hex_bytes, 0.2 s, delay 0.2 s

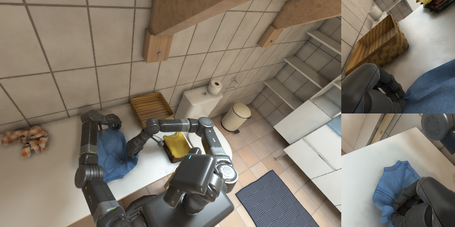R 10 944 423, -1 100 -2, -75 -2 -66, 0, tips 15 43 122, 21 58 125, 4 56 124, -12 52 122, -27 55 109. L -132 966 596, 12 99 7, -82 14 -56, 0, tips 16 -42 123, 21 -57 125, 4 -56 125, -12 -52 122, -27 -54 109. Base. Camera 994, 18 76 62, 97 -23 0

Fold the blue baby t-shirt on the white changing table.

7D38CA77787B7F38A9FED8008008008008008008008008008008008008008008007F38307BA87280C827FFF800800800800800800800800800800800800800800800800800800
